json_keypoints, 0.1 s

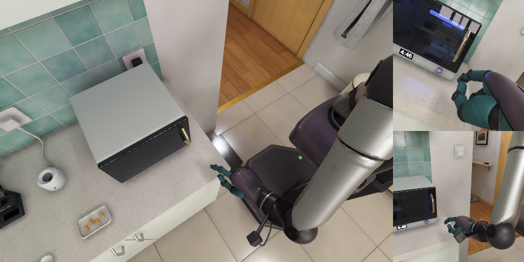R 124 457 52, 46 23 -86, 88 -3 47, 0, tips 33 78 94, 29 110 121, 5 40 64, -10 38 59, -22 38 55. Camera 29 600 714, 40 -22 -89, -54 -84 -3
{"arm": {"points": [68.9, 430.1, 154.7, 115.4, 457.6, 47.0, 133.1, 456.9, 56.3], "thumb": [33.1, 78.1, 94.4], "index": [28.7, 109.7, 121.2], "middle": [5.4, 39.9, 63.9], "ring": [-9.6, 38.0, 59.0], "little": [-22.0, 37.6, 54.7]}}

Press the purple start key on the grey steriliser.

{"arm": {"points": [62.5, 426.4, 159.6, 109.0, 453.5, 51.8, 126.7, 452.8, 61.1], "thumb": [33.1, 78.0, 94.3], "index": [28.8, 110.2, 121.8], "middle": [5.5, 39.9, 64.5], "ring": [-9.5, 37.2, 59.7], "little": [-21.6, 37.7, 54.9]}}
